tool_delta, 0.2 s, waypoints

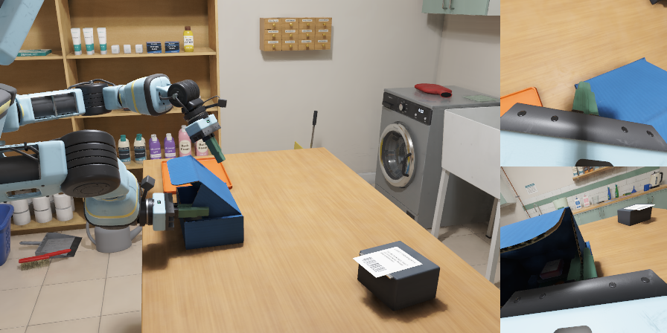R -115 477 1004, 97 8 21, 21 3 -98, 2. L -87 420 1228, 48 85 -21, -33 -4 -94, 0. Base. Camera 573, 0 34 94, 100 0 0

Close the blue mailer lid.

R500500501500500500498 L518533516505489496500 B500500500
